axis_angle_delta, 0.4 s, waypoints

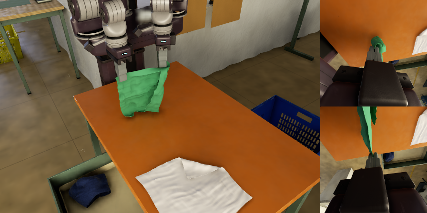R 285 -182 1028, 0 0 -100, 100 -1 0, 2. L 282 -11 1027, -1 -1 -100, 88 -47 -1, 2. Base. Camera 992 -461 1481, -67 41 -62, 54 84 -3

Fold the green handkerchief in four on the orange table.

right position: 5.8 -0.1 -6.3; rotation: -0.31 -0.94 -0.17 0.3; gripper: 0.3
left position: 5.8 0.1 -6.3; rotation: 0.72 -0.69 0.01 0.8; gripper: 0.3
